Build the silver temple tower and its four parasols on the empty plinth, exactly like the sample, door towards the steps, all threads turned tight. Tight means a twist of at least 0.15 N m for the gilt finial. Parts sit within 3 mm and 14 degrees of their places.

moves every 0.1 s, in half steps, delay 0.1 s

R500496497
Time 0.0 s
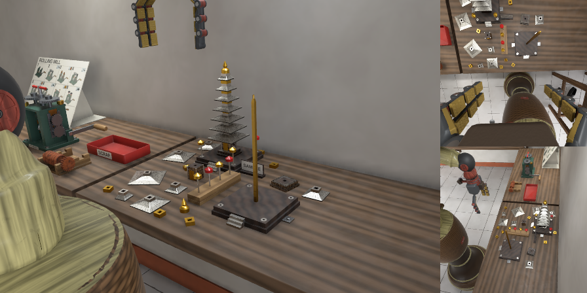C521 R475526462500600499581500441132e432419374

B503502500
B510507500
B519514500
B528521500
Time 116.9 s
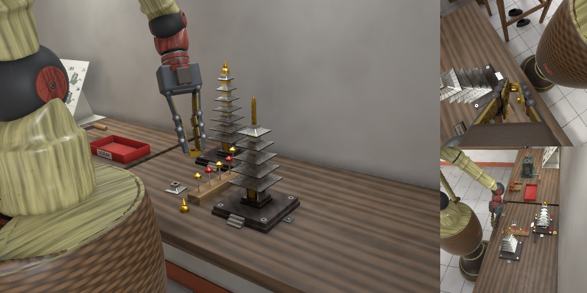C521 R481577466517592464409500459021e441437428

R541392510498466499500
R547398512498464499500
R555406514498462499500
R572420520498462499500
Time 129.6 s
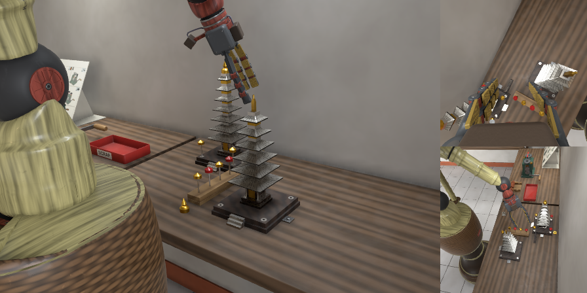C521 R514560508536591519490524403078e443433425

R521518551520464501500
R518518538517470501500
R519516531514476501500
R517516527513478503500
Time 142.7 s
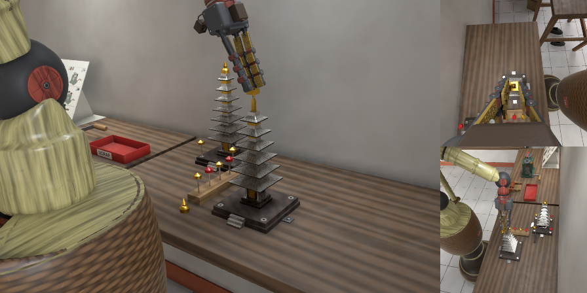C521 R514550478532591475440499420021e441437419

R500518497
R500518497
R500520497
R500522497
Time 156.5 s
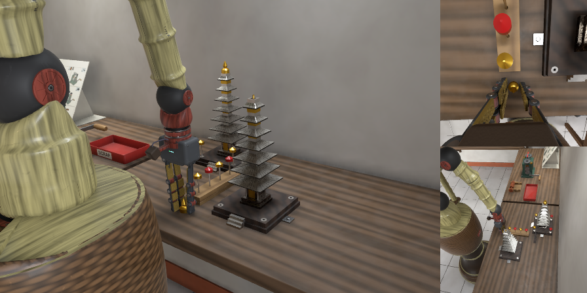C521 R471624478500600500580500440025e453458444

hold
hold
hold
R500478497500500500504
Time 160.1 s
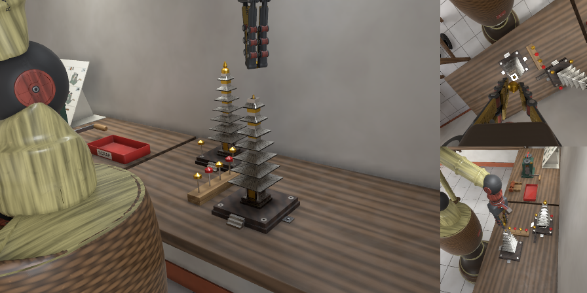C521 R516535477500600500461500592023e443427412

R498498499
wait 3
R498514499500498500500
R498530499500496500500
R497544500500494500500
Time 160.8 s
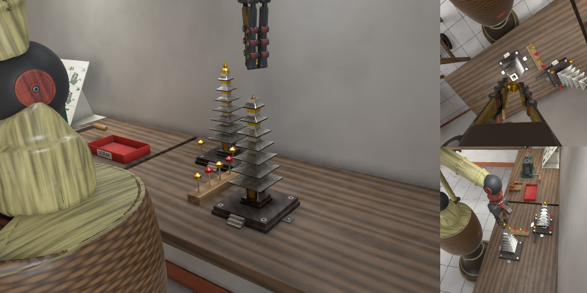C521 R516537477500600500460500592023e443427413

R497544500501492498500
R497544497501492498500
R497540497501494498500
R498528499
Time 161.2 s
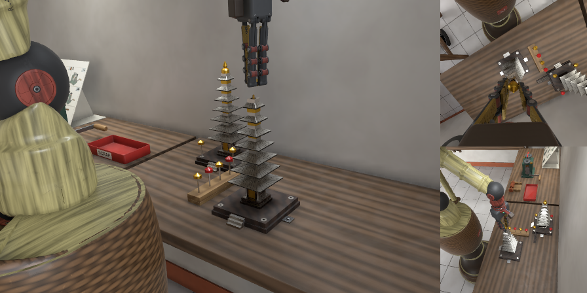C521 R516548477500600500455500589023e446430415

R498518499500498500500
hold
R500500497
hold
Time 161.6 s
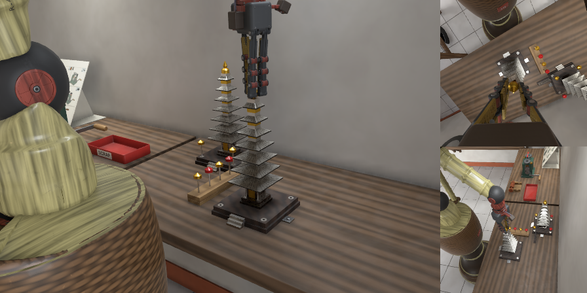C521 R516552477500600500454500589023e447430416

hold
R498496499500506500500
R498498499500536500500
R500498497500568500500
R500500497500584500500
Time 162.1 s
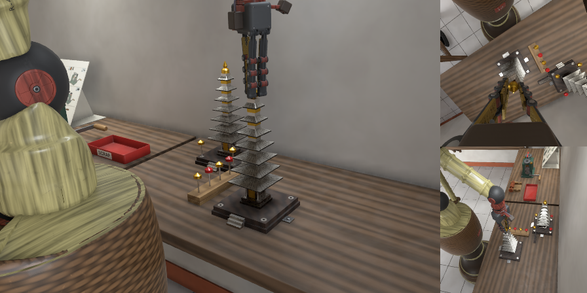C521 R516552477500600500463500593023e447430416

R500500497503588500500
R500500497503588500500
R498498499500588500500
R498500499499588502500
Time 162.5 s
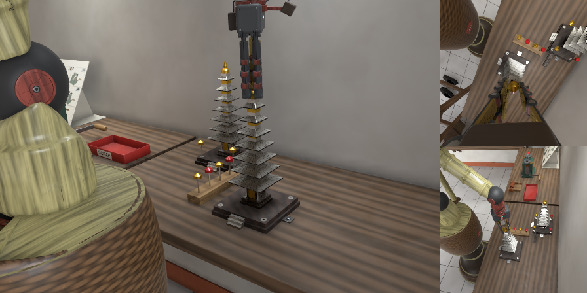C521 R516552477500600501525499597023e447430416

R498500499502588501500
R498500499502588501500
R498500499500588500500
R498500499500588500500
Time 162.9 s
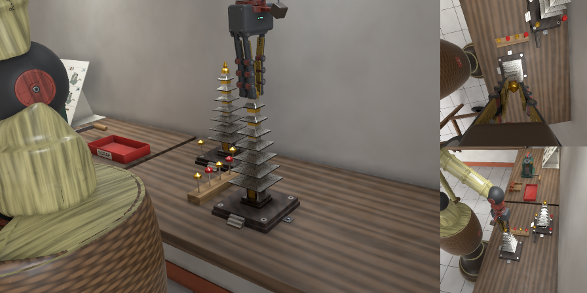C521 R516552477501600500577499563023e448430416

R498500499502588501500
R498498499502588501500
R498498499502588501500
R498500499502588501500
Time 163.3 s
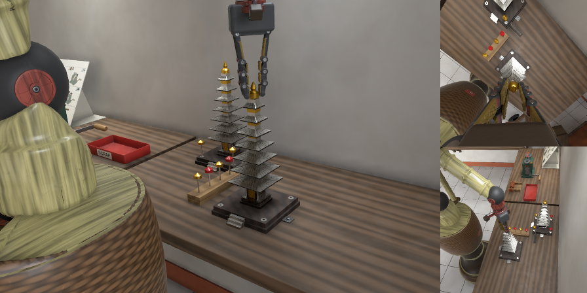C521 R516552477501600500600499497023e448430417

R498500499502588501500
R497500500502588501500
R497500500502588501500
R497500500502588501500
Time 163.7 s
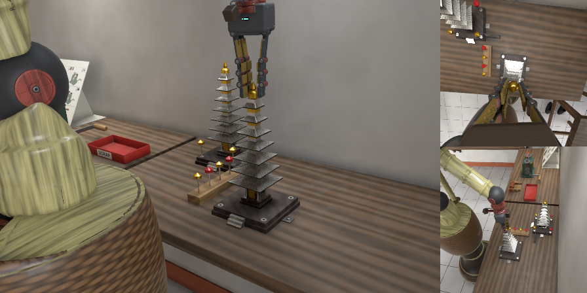C521 R516552477501600500583499444023e448430417

R497498500502588501500
R497498500503590500500
R497498500503590500500
R497500500503588500500
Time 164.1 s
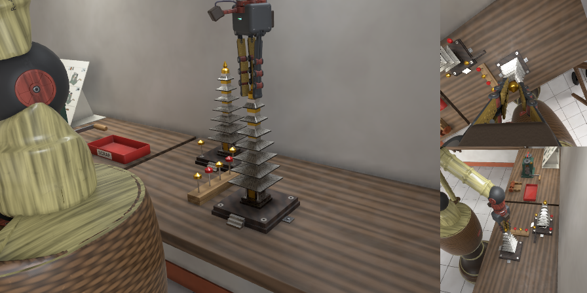C521 R516552477500600499533499406023e448430417

R497500500503588500500
R497498500503588500500
R499498502503588500500
R499498502503588500500
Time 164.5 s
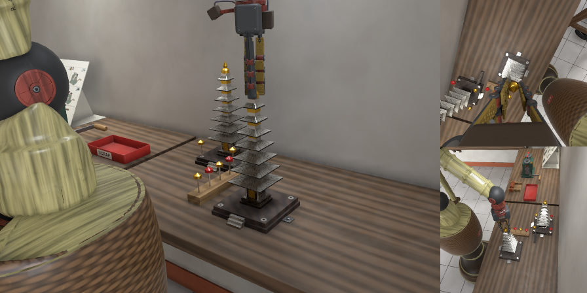C521 R516552477501600499470499405023e448430417

R499498502503588500500
R499498502503588500500
R500498500503588500500
R500498500503588500500
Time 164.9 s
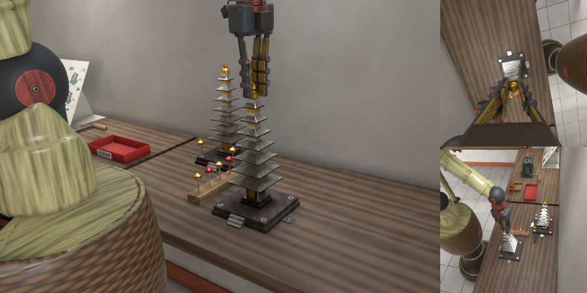C521 R516552477500600499419499441023e448430417

R500498500501588498500
R500498500501588498500
R500498500501588498500
R500498500501588498500
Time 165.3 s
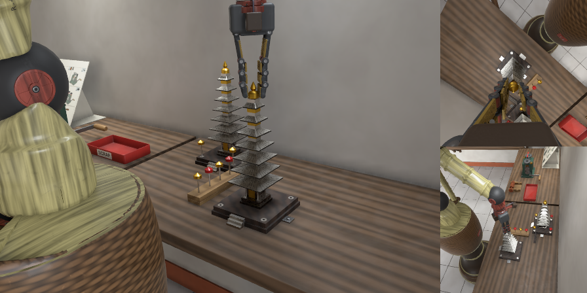C521 R516552477500600499400500500023e448430417

R500498500501588498500
R500498500501566498500
R500498500501532498500
hold
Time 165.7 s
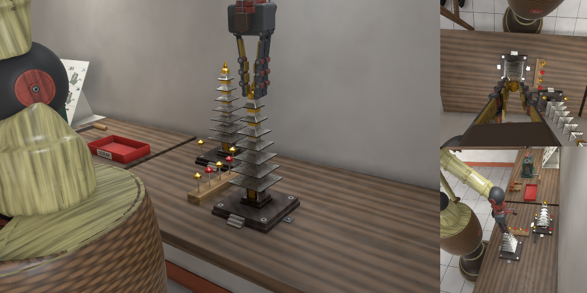C521 R516552477500600500417500556023e448430417

hold
R498496499500500500500
hold
hold
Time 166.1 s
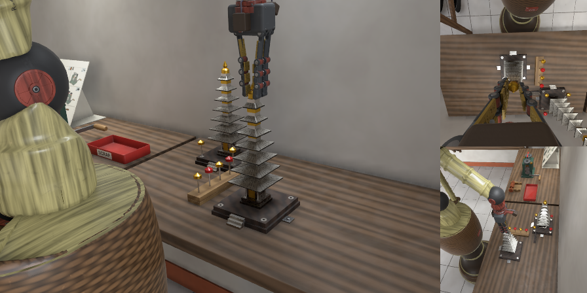C521 R516552477500600500419500559023e448430417

hold
R498496499500500500500
hold
hold
hold
R498496499500500500510
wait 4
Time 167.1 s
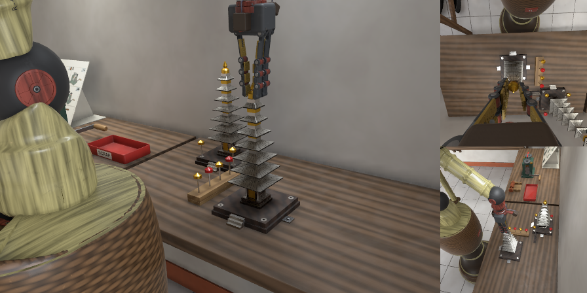C521 R516552477499600499419500559025e448430417

R498498496
R498498496500498500500
R500498497501466498500
R500500500501422498500
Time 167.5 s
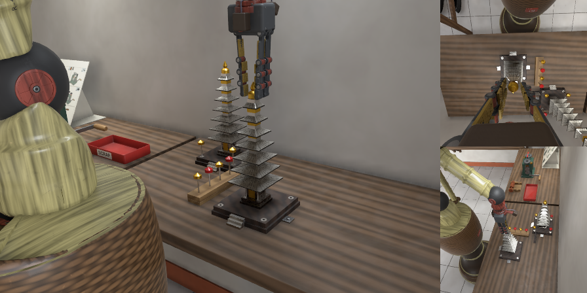C521 R516552477499600499418500557033e448430417

R500500500501394498500
R500498497500386500500
R500496497500384500500
R500498497500384500500
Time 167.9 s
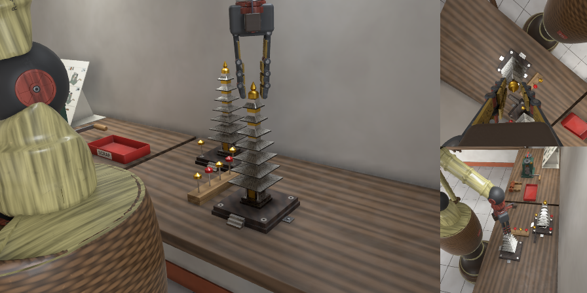C521 R516552477500600500401500486033e448429417

R498498499498386499500
R500496497498386499500
R500496497500384500500
R500498497500384500500
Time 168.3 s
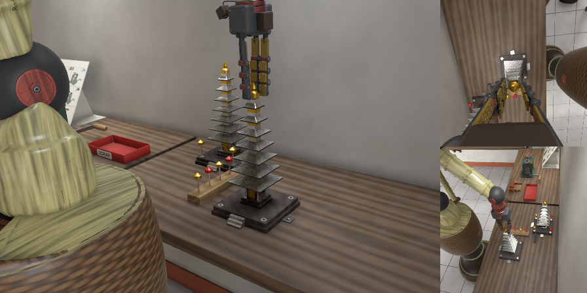C521 R516552477500600500453500412033e448429417

R500498497500386500500
R498496499500386500500
R498496499500386500500
R498498499498386499500
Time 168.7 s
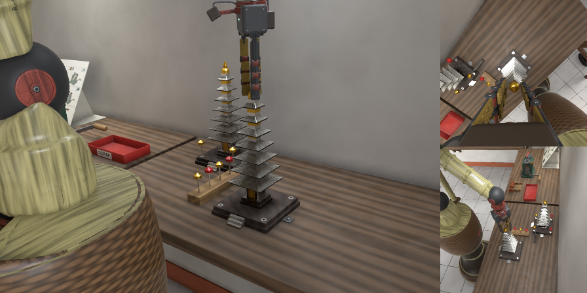C521 R516552477500600500523500403033e448429417

R500498497498386499500
R500498497500384500500
R500498497500384500500
R500498497500386500500
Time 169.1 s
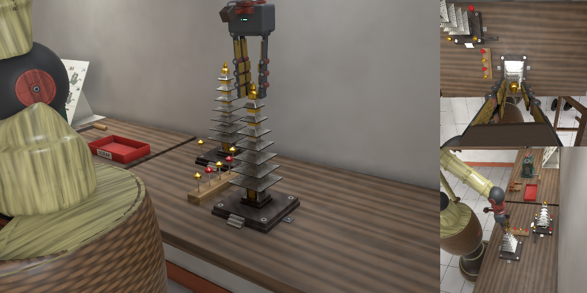C521 R516553477500600500588500452033e448429417

R498496499498386499500
R498496499498386499500
R497498497500386500500
R498498496500386500500
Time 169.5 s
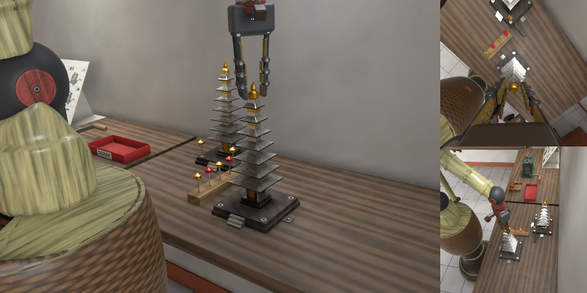C521 R516552478500600500595500532033e448429417

R500498497500384500500
R500496497500384500500
R500496497500386500500
R500496497501388498484
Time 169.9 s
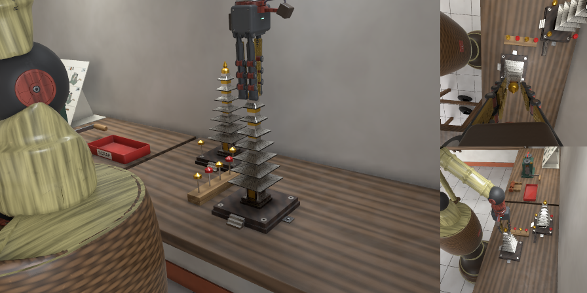C521 R516552477500600500531500595033e449429417

R498498499501414498500
R498498499500454500500
R498498499500514500500
R501496498500572500500
